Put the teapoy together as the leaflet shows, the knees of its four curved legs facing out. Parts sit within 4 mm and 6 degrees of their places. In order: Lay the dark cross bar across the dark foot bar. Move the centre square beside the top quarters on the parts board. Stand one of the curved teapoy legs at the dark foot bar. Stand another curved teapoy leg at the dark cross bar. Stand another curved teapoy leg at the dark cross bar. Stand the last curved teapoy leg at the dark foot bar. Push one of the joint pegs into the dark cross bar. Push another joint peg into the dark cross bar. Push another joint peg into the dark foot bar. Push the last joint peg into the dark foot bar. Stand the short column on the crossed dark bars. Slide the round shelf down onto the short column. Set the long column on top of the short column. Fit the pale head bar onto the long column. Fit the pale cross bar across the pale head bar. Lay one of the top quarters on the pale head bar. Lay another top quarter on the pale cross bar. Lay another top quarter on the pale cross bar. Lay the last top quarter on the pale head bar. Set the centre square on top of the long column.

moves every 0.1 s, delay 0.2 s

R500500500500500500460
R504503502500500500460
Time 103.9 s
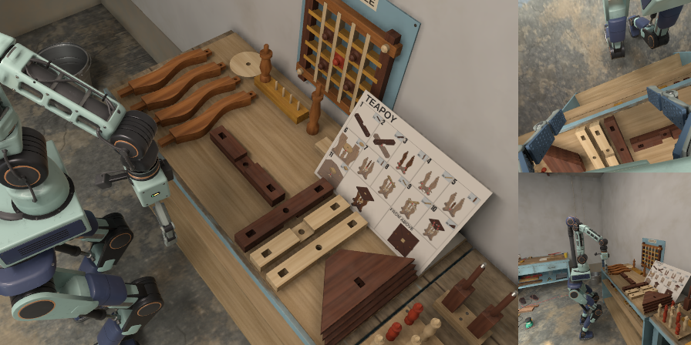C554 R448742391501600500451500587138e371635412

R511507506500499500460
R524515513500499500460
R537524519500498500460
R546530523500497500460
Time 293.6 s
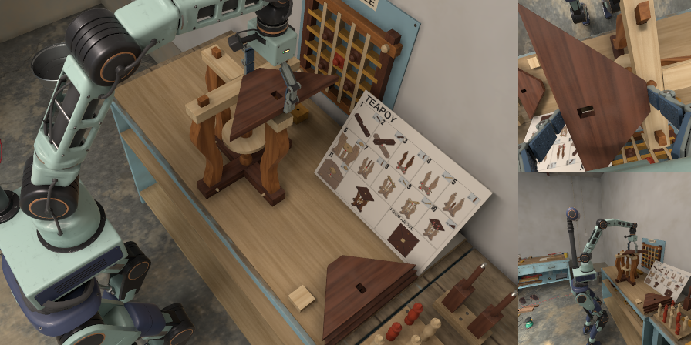C554 R508708456500600500438500579134e442631400

R500503500500501499500
R499506500
R499508500
R500508500
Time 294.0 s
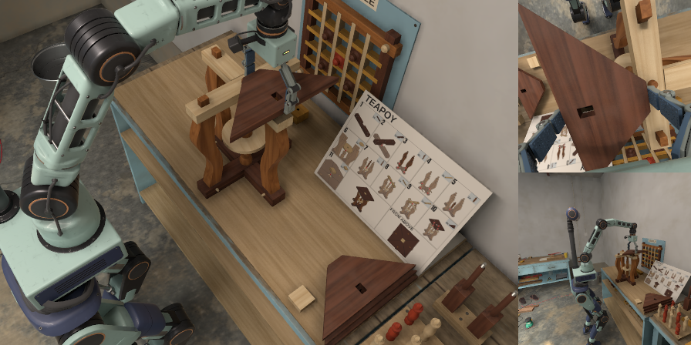C554 R509709456501600500439500579134e442631400

R500508500
R500509500
R500511500
R500510499
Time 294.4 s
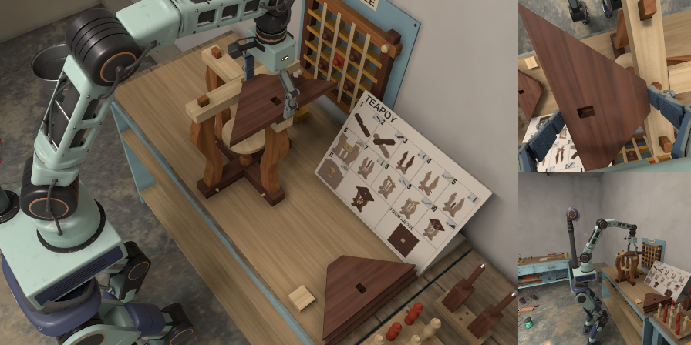C554 R508713456501600500439500579134e442631400

R500507499
hold
hold
R501501500500500500510
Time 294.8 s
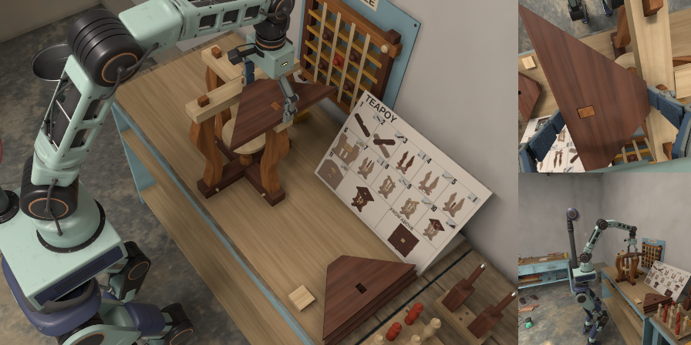C554 R508717456501600500439500579134e443631400

R500500499
hold
R500499500
hold
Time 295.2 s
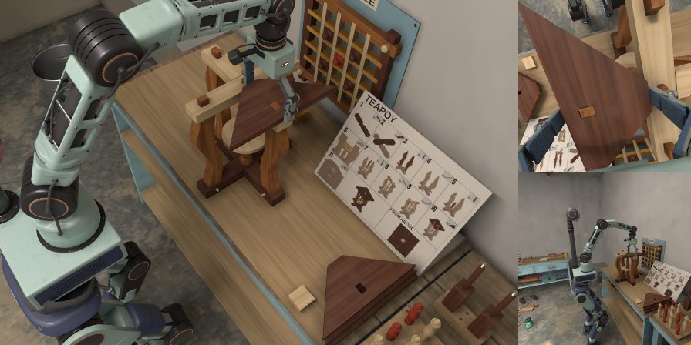C554 R509717456501600500439500579138e443631400

hold
hold
R500495500
R500490500
R501482499
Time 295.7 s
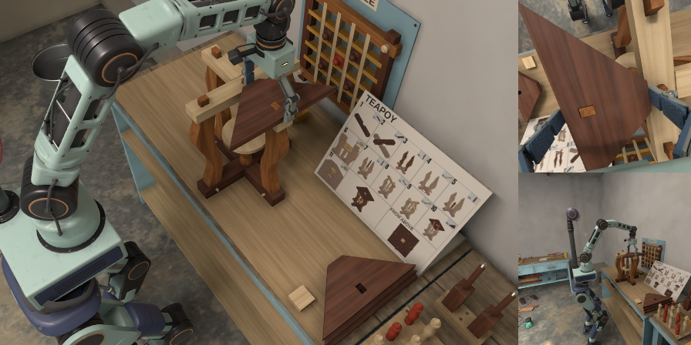C554 R509716456501600500439500579138e443631400

R503476496
R509476486501500500500
R517481474502500500500
R526490462502500501500
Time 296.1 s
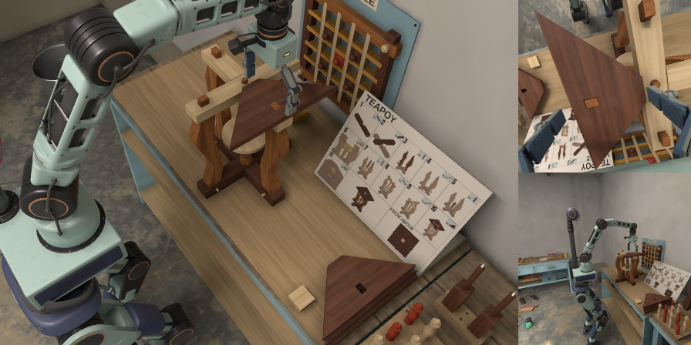C554 R509708455501600501439500579138e442631399

R532498455503499501500
R534510453502499501500e517508481
R534518453501500501500
R532526456501500501500
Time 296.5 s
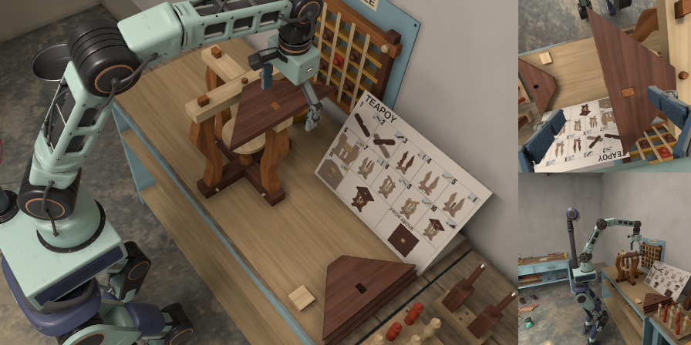C554 R521705438500600504438497578138e443631394

R530532459
R528538463499500500500
R526543466
R524547470499502500500
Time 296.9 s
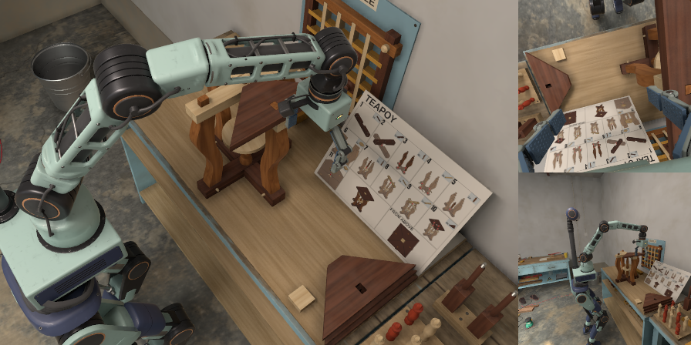C554 R534717419499600506438495578138e452637386

R521549472499502500500
R519552474499502500500
R517553478498502500500
R516556479498502499500e522527492
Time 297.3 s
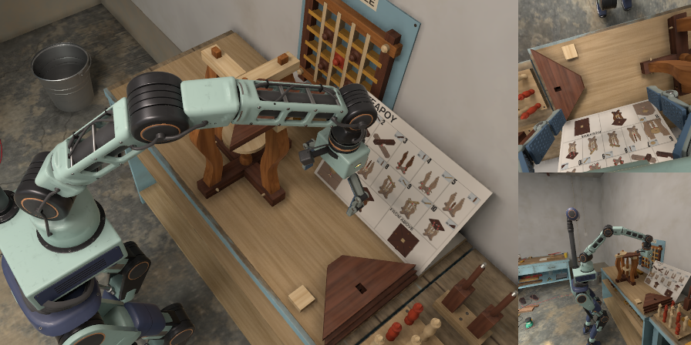C554 R544738405497600504439495579138e463646382

R515556481498502499500e520528491
R514556480499501498500
R514555481499499498500
R513549481499498498500
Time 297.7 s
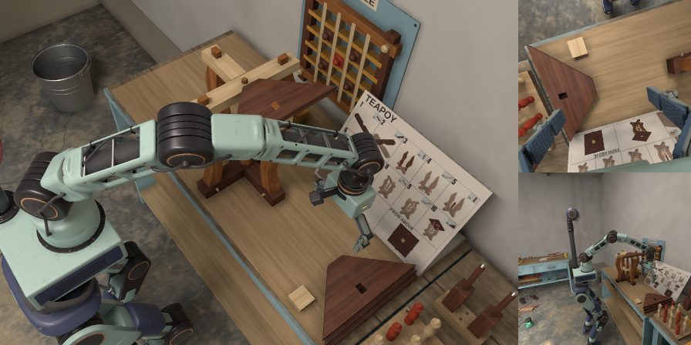C554 R551762396497600502442497581138e473658378

R511541484499498498500
R507529488499498498500
R504517493499499498500
R502507497
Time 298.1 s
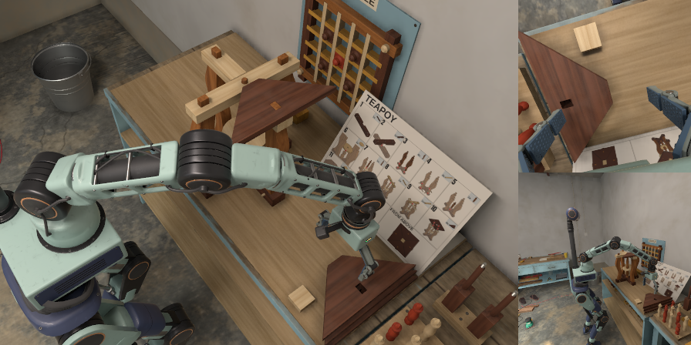C554 R556782388499600501439498580138e480671375

hold
hold
hold
hold
hold
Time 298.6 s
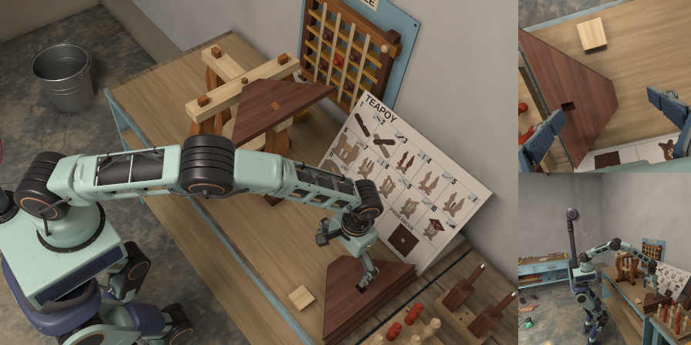C554 R557785387500600500439500579138e481674375

R502501498
R505503495
R508506490
R511508486
R512509484
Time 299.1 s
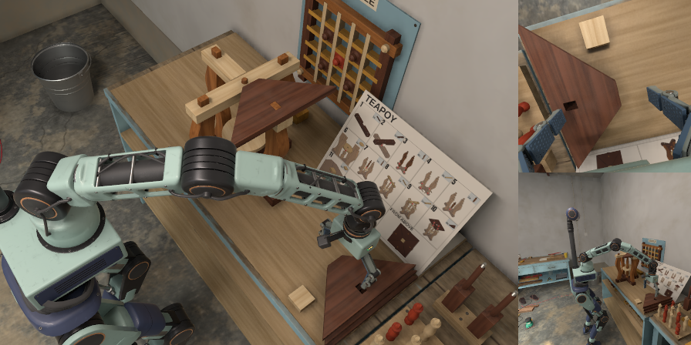C554 R559786386500600500439500579138e482675374

R511511486
R508511490
R505511494
R502511497
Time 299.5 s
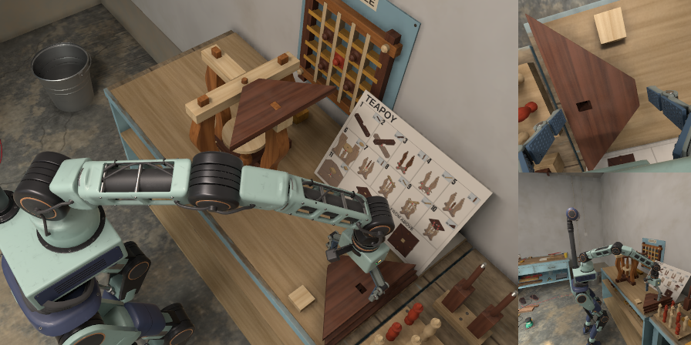C554 R563790379500600500439500579138e484683373

R500511500
R500509501
R500506500
R500503499
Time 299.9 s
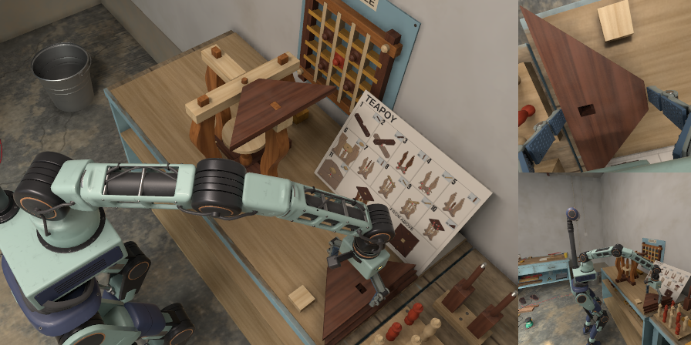C554 R564795379500600500439500579138e485687372

R500501500500499500500
R500501500500499500460
R500500500500500500460
R500500500500500500460
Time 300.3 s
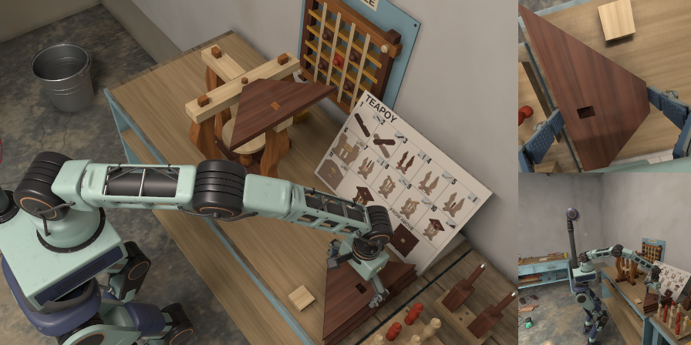C554 R564796378500600500438500579138e486688372

R500500500500500500490
R500500500500500500490
R500500500500500500490
hold
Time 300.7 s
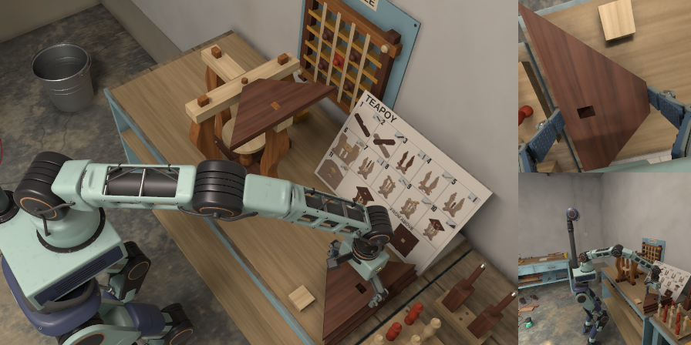C554 R564796378500600500438500579134e486688372

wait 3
R500496500
R500490500
R501479500
R500471501500501500500
R496463506499502500500
R491460513498504501500
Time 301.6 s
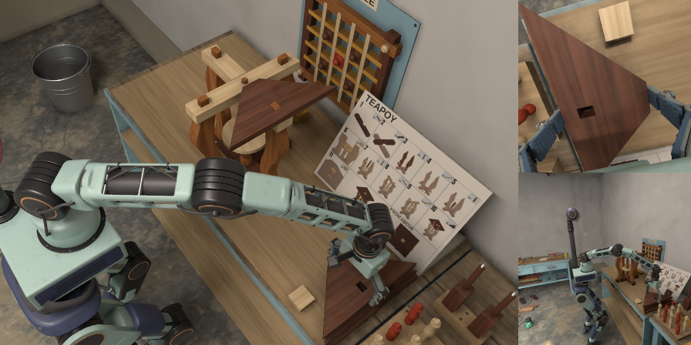C554 R564792378500600500438500579134e485686372

R484454522497507502500
R479451528497509503500
R475447530497510504500e483464516
R474447530497511504500
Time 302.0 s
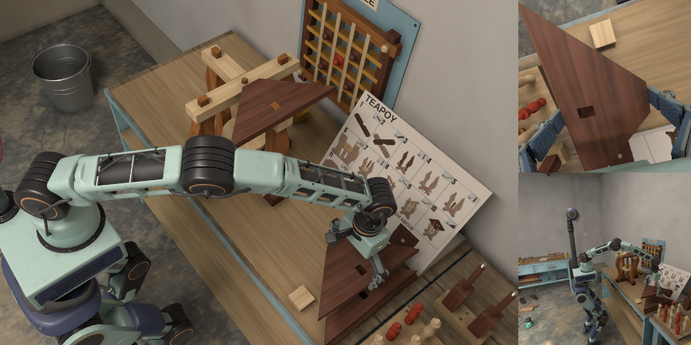C554 R560775384499600498444501583134e481672376

R474447527497513503500
R473445525498514502500
R471444522498516501500
R470444520499518501500
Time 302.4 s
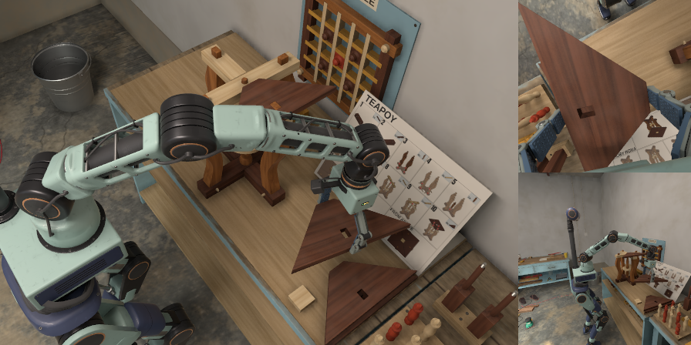C554 R549753397494600495459503591134e472657383

R469444521500520501500
R469446521500521501500
R467450524500522500500
R465452528500523500500
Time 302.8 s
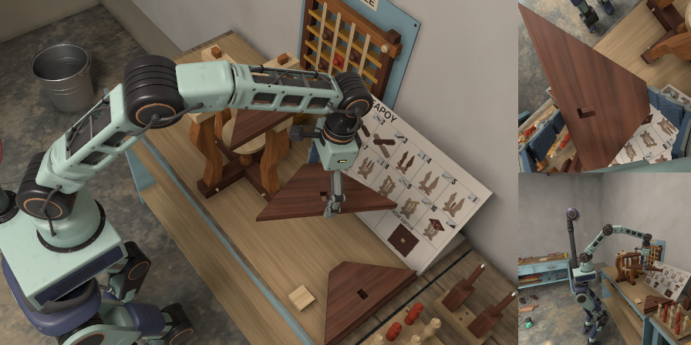C554 R538732405492600495481504598134e459642389

R463457533500523500500
R462463537499523500500
R459471540499523499500
R456478542499523499500
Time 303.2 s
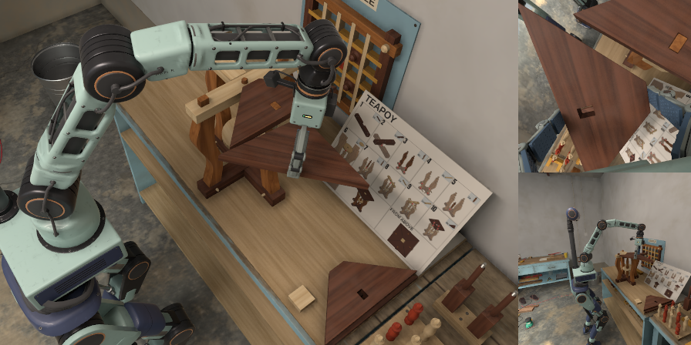C554 R522709418492600499520503598134e444632393

R455487542499521499500
R455495543499520499500
R453504543499519498500
R453510541499518497500
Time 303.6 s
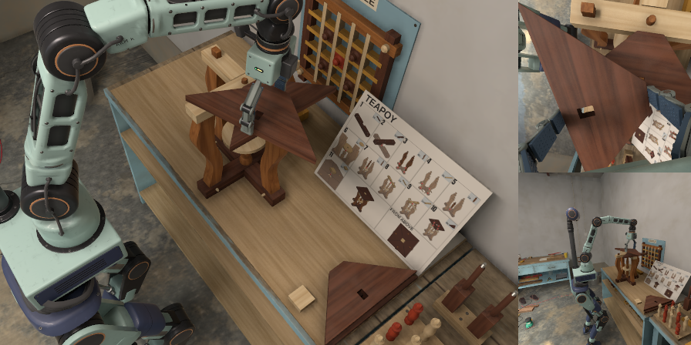C554 R503700436494600500552503585134e430625397

R457514535500515498500
R465514528500511498500
R476510520500508499500
R485506512500505499500
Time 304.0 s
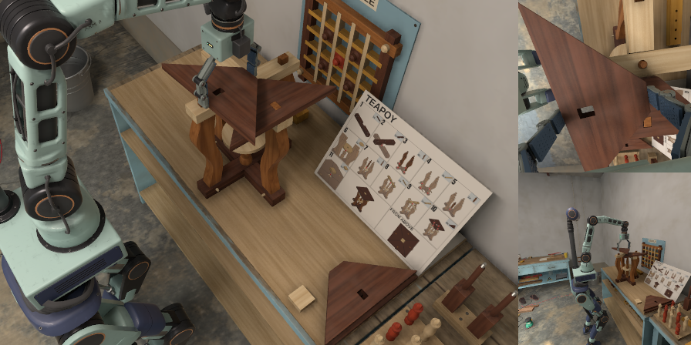C554 R483704454499600500573501568134e418622399

R494502505501502500500
hold
hold
hold
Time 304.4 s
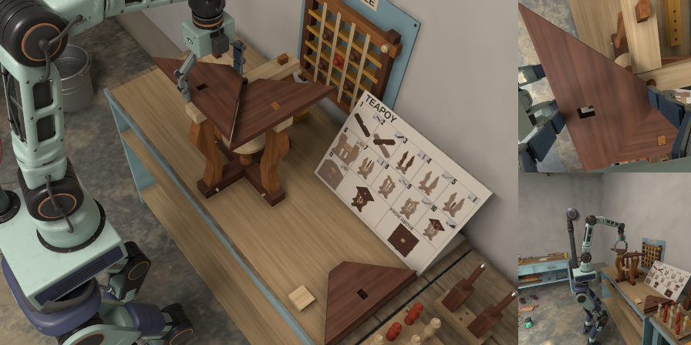C554 R476708460501600500579500562134e416622399

R500501500
R500504500
R499507500500501499500
R499508500
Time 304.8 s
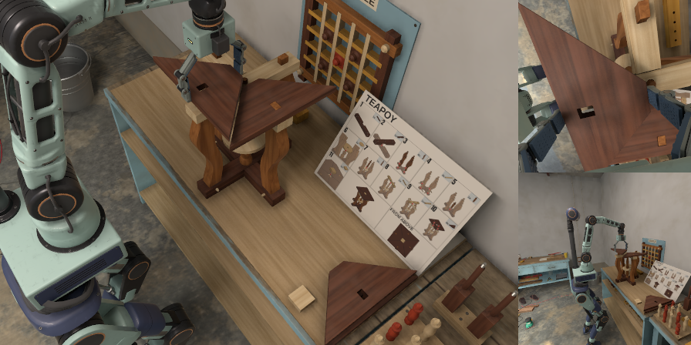C554 R476708460500600501579500562134e416622399

R499508500
R500508500
R500509500500499500500
R500511500
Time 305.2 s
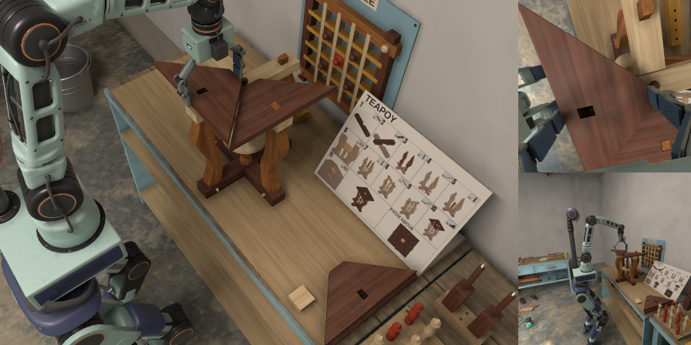C554 R476712460501600501579499561134e416622399

R500510500500499500500
R500507500
R500503500
hold
